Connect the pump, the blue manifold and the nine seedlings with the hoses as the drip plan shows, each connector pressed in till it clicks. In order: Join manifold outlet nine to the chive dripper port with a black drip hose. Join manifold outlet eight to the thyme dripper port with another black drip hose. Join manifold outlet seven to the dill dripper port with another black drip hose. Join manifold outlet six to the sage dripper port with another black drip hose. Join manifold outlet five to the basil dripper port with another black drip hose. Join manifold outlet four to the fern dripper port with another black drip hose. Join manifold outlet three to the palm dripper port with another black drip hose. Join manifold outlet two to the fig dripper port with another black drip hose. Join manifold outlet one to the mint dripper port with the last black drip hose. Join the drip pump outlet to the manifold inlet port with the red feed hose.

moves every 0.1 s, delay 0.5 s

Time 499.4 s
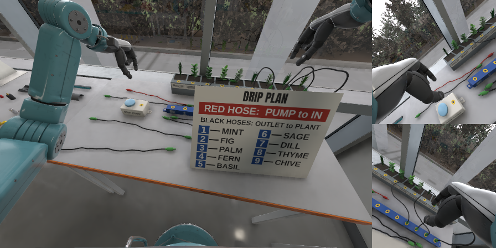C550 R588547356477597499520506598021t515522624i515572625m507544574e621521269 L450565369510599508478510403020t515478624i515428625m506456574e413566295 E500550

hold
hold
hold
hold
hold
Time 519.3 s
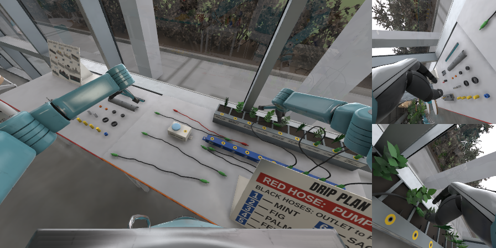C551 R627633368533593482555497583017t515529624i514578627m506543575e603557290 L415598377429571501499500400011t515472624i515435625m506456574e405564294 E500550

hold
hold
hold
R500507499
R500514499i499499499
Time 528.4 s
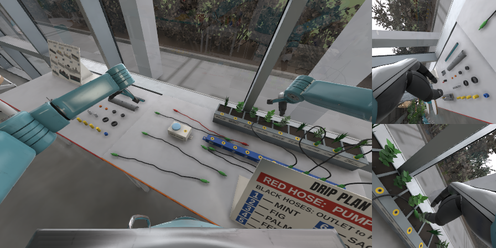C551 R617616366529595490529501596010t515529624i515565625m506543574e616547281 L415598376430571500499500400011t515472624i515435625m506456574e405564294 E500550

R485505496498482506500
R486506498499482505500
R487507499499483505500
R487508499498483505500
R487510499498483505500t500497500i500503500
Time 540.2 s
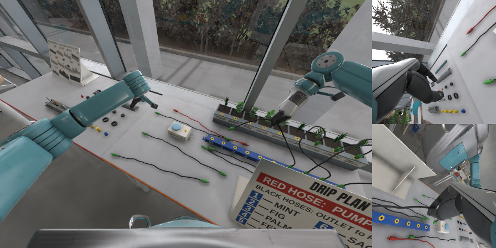C551 R583598331484598509425494434000t514541624i517550625m506545563e619548277 L441606370447584504493500400018t515476624i515430625m506456575e412571294 E500550

R499501502 L548513488498504483500e515512496
L547513488498503482500e515512496
R499500501 L547512488498503482500e516513494
R498499502 L548512488498503483500e518513494
R498499502501500499500 L548511489498503483500
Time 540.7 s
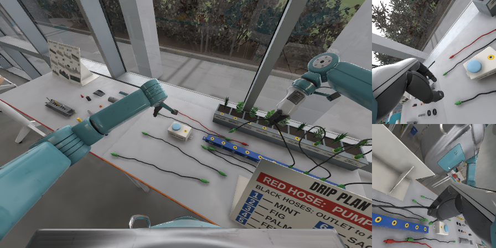C551 R582598332481598507426490434000t514541624i517550625m506545563e617549279 L468614364470595505487501401018t515476624i515430625m506456575e421578294 E500550

R499499502 L544511490498502485500
R499498501501500499500 L538509491498502487500
L523505495499501492500
hold
L500500500
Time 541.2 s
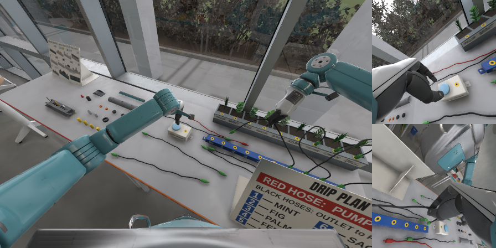C551 R581599333481598507426490434000t514541624i517550625m506545563e616549280 L495621357501600501481501402018t515476624i515430625m506456575e430585291 E500550

hold
hold
hold
R499500500
R499505501e498518500 L500506500e506512495
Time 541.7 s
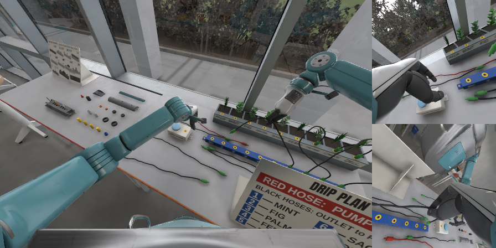C551 R581598333483598508426492434000t514541624i517550625m506545563e616549280 L511624353519598498479502402018t515476624i515430625m506456575e437589289 E500550

R499514501e496539500 L500515500e512528490
R500522500e495550501 L500523500e514537488
R500524500e494549501 L500524501e514537489
R500522500e493546502 L500522500e514534490
R500517500e493540503 L500516499e514531492
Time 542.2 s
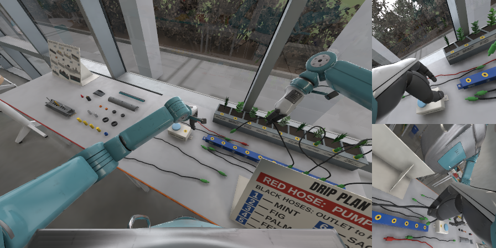C551 R581598333483598508426492434000t514541624i517550625m506545563e616549280 L511624353519598498479502402018t515476624i515430625m506456575e437589289 E500550

Re493528502 L500507500e513521492
Le509509494
hold
hold
R500501500 L500501500
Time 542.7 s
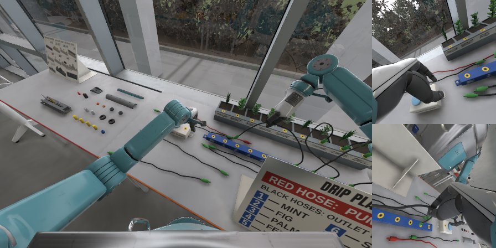C551 R581599331483598508426492434000t514541624i517550625m506545563e613562278 L511626351519598498479502402018t515476624i515430625m506456575e444596280 E500550

hold
hold
Le491495507
Le480488516
L500500500e475483521
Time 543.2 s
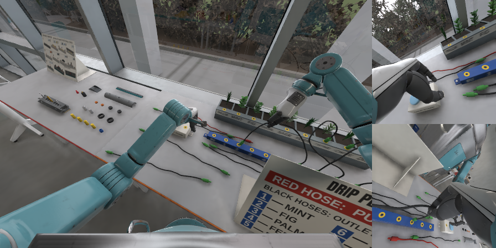C551 R581598330483598508426492434000t514541624i517550625m506545563e612566278 L511624350519598498479502402018t515476624i515430625m506456575e447599277 E500550

Le475479522
Le477476522
Le480474521
Le483472521
L500500500e486470520
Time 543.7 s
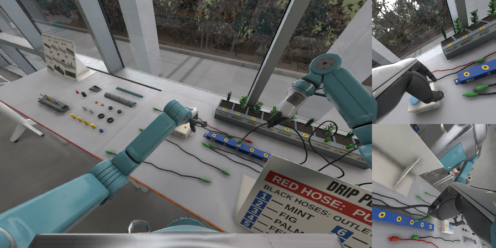C551 R581598330483598508426492434000t514541624i517550625m506545563e612566278 L511624350519598498479502402018t515476624i515430625m506456575e443596280 E500550

Le489468519
Le492467517
Le495466516
Le498465515
Le500469512
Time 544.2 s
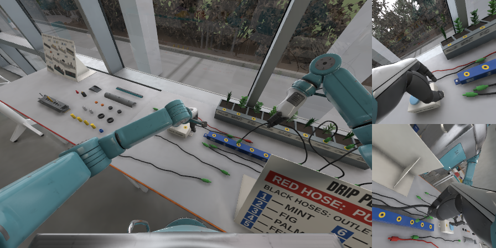C551 R581598330483598508426492434000t514541624i517550625m506545563e612566278 L511624350519598499479503402018t515476624i515430625m506456575e432584292 E500550

L500500500
hold
hold
hold
hold
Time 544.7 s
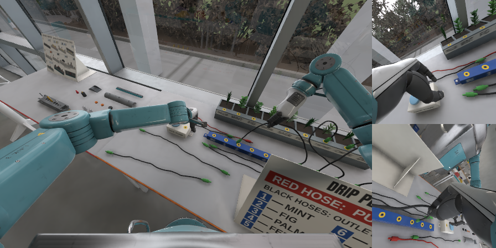C551 R581598330483598508426492434000t514541624i517550625m506545563e612566278 L511624350519598499479503402018t515476624i515430625m506456575e429566301 E500550

Re506490498
Re510482498
Re510480499
Re509481498
Re508480498
Re506482499
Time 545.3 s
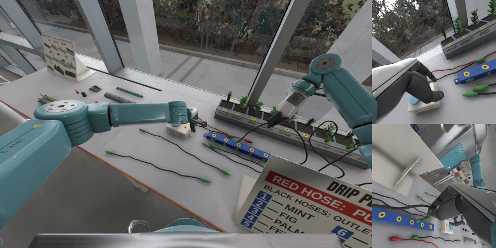C551 R581598330483598508426492434000t514541624i517550625m506545563e612566278 L511624350519598498479502402018t515476624i515430625m506456575e429562302 E500550

Re505481499
Re504482500
Re503483500
Re502483501
Re501482501
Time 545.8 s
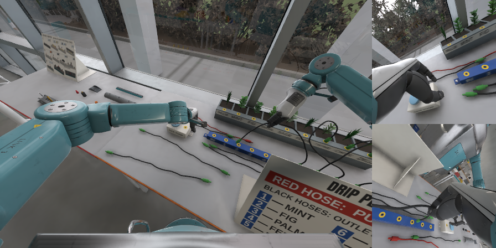C551 R581598330483598508426492434000t514541624i517550625m506545563e616556277 L511624350519598498479502402018t515476624i515430625m506456575e429562302 E500550

Re500482501
Re499481502
Re499484501
Re498484502
hold
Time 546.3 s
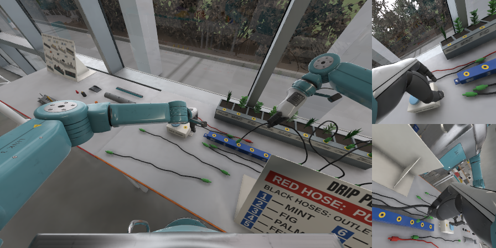C551 R581598330483598508426492434000t513541624i517550625m506545563e618547277 L511624350519598498479502402018t515476624i515430625m506456575e429562302 E500550

hold
hold
R499499500501500499500 L512503498499501497500
R499499501 L525506495499501493500e513508499
R499498502501501498500 L536508492498501490500e519512498
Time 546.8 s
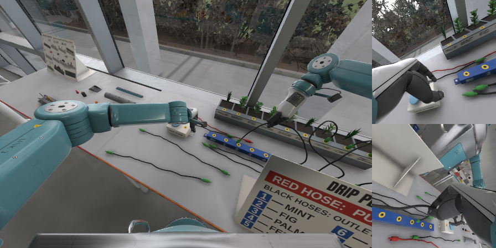C551 R581598330483598508426492434000t513541624i517550625m506545563e618538278 L511624350519598498479502402018t515476624i515430625m506456575e429562302 E500550

R498498502502501498500 L541509491498501488500e523516496
R497499502502500498500 L544510490498501488500e526518494
R498500501502500498500 L543511490499500489500e528518492
R498503501502500498500 L540512491499500490500e528517491
R499506501 L536513492499501492500e527514490
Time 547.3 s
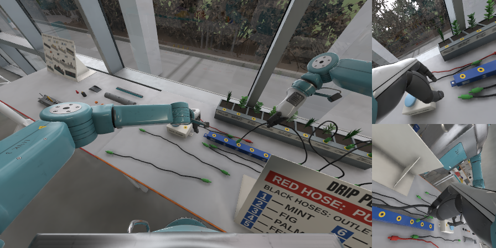C551 R580598330484598509426494434000t513541624i517550625m506545563e618537278 L517625349523597497478502402018t515476624i515430625m506456575e432564302 E500550

R499509501501501499500 L529513494500501494500e525512490
R500509501 L522512495500500496500e521510491
R500506500 L513508497
hold
hold
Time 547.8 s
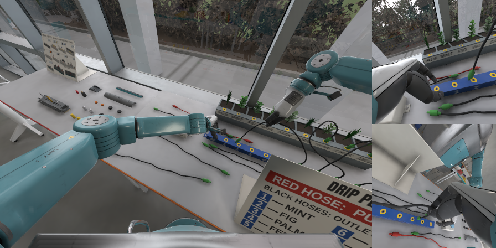C551 R580598331488598512425499434000t513541624i517550625m506545563e618536278 L539631344542590493478503403018t515476624i515430625m506456575e446572299 E500550

hold
hold
L508501498499500502500
L517502496498499504500
L521503494498499505500
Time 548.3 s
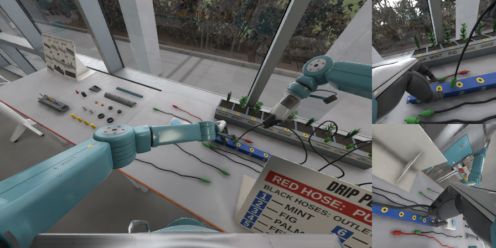C551 R579601331489598513424500435000t513541624i517550625m506545563e618537278 L549635341547588492477504403018t515476624i515430625m506456575e455576295 E500550

L520503494498500505500e529500489
L518502495498500503500
L516502496
L510500498
L504500499
